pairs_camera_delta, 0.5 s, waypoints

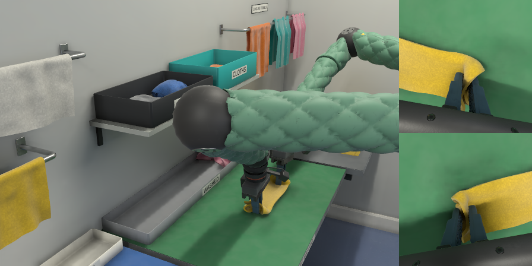R 285 170 1462, -9 98 17, -49 11 -87, 13. L 182 233 1293, 11 85 51, -49 50 -72, 12. Base. Camera 684, -1 -94 -34

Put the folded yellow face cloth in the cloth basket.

R: position x=+2 y=+3 z=+4 rotation rx=+1.0 ry=+0.0 rz=-0.6 grip=-3 | L: position x=-2 y=+4 z=-2 rotation rx=-1.1 ry=-0.3 rz=+0.2 grip=-4 | base forward=+0 left=+0 turn_left=+0.0
